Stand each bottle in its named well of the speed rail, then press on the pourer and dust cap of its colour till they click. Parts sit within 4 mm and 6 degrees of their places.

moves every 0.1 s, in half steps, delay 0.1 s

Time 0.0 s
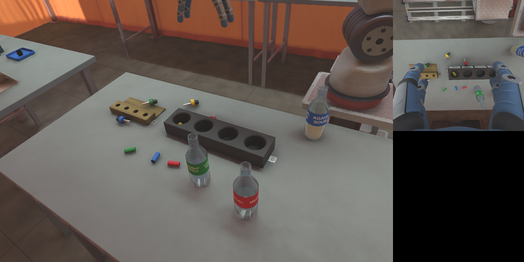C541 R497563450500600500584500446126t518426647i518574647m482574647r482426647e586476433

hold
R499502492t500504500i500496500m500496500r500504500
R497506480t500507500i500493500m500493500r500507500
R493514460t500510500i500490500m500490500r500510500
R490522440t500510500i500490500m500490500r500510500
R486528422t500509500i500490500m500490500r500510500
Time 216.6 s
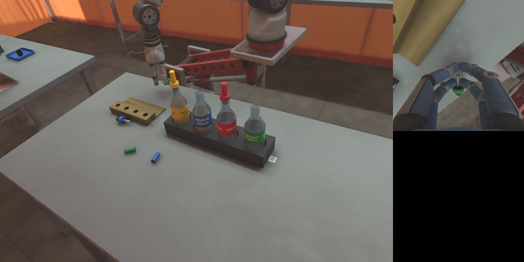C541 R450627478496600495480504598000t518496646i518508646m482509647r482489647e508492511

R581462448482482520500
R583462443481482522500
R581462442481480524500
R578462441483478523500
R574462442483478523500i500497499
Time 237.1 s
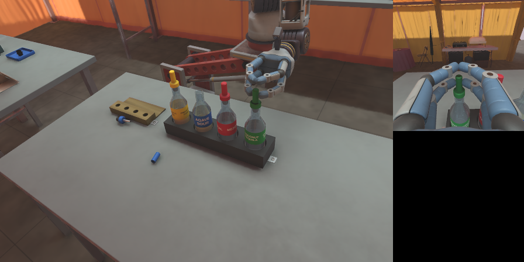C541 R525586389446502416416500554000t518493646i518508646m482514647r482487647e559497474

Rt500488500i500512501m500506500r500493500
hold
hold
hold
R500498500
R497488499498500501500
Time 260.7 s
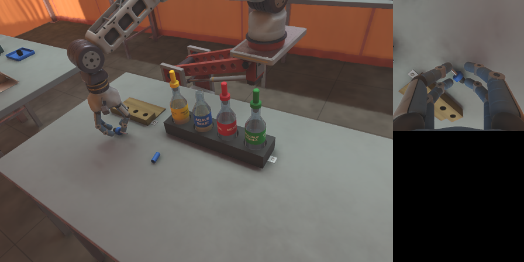C541 R417630418499600500410499457021t518481647i518519647m482520647r482481646e485538476

R511498500500464500500
R510496503500464500500
R510498503500464500500
R511498500500464500500
R511498500502464499500
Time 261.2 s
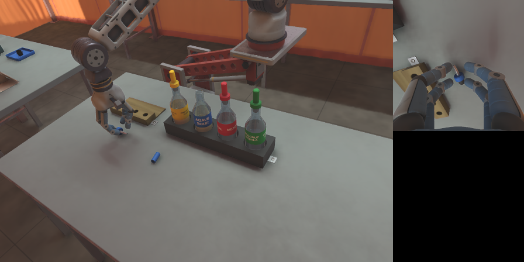C541 R419629418499600500429499429021t518481647i518519647m482520647r482481646e487535477

R509496501502466499500
R507496502500470500500
R505498502500478500500
R505500502499486498500
hold
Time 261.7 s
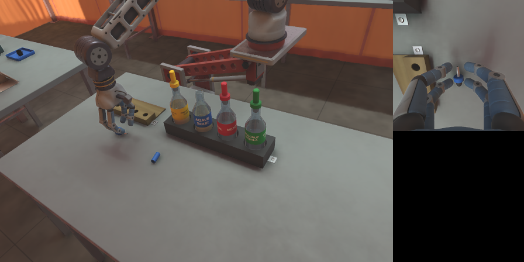C541 R421628418499600500450500413021t518481647i518519647m482520647r482481646e488533477

hold
hold
hold
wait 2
R500514500501498502500
R500528500
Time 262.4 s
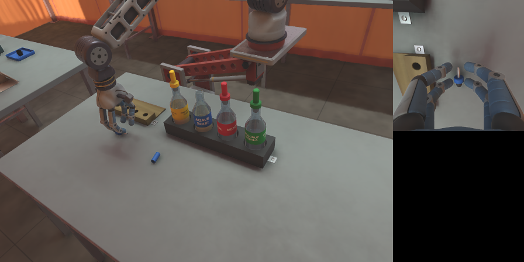C541 R422629419499600500452500412021t518481647i518519647m482520647r482481646e488533477

R500538500500498500500
R499538503
R501528502
R500516500
hold
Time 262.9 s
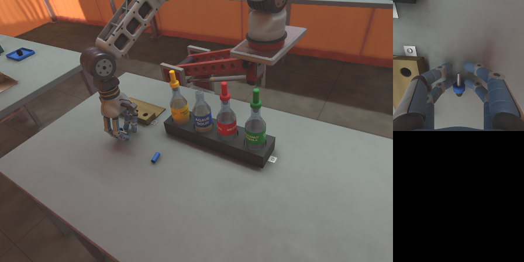C541 R422637419499600500453500412021t518481647i518519647m482520647r482481646e487536476

R500502500
Rt500502500i500498500m500498500r500501500
Rt500505500i500495500m500495500r500504500
Rm500495500
Rt500505500i500495500m500494500r500504500
Rt500505500i500495500m500494500r500505500
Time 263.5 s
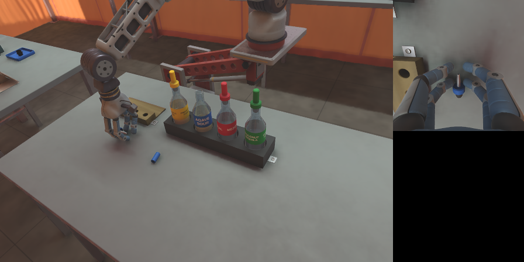C541 R422637419499600500453500412014t518485647i518515647m482516647r482484646e486537476

Rt500505500i500495500m500494500
Rt500505500i500495500m500494500r500505500
Rt500505500i500495500m500494500r500505500
Rt500505500i500495500m500499499r500501500
Rt500503499i500496498m500493497r500505498
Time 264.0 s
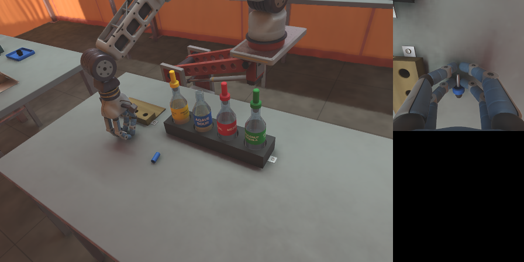C541 R422637419499600500453500412000t518493647i518509647m482510648r482488647e486537476

R500500500t500511493i500482490m500479489r500520490
R500492500t500515491i500477486m500474486r500525487
R500484500t500508496i500487494m500484493r500515494
R500470500t500500499i500498499m500495498r500505498
R500464500t500499500i500499499
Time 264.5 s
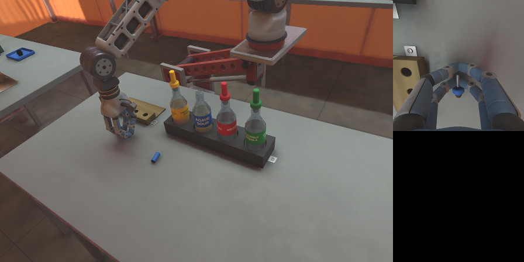C541 R422636419499600500453500412000t518495645i518506645m482508647r482489646e487536476

R500466500t500500499i500499499
R500476500
hold
Ri500498499
R500500500
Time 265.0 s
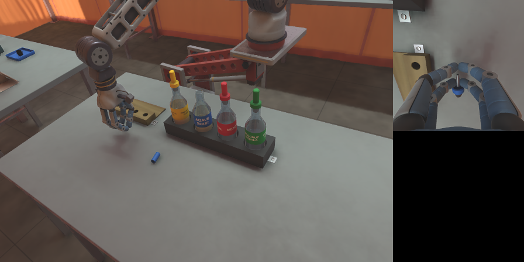C541 R422629419499600500453500412000t518493645i518507645m482509647r482489647e488533477

Rt500502500
hold
R502494499498502501500i500497499
R504488500495508504500t500502499
R511476500491516505500
R515468499488524507500
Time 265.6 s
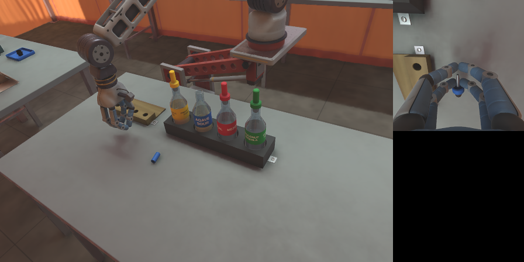C541 R422627419498600498449497414000t518493646i518507645m482509647r482489647e489531478

R516460498484528508500
R519458499482530509500
R519456499479532508500
R521458499479532508500
R522456500479532508500
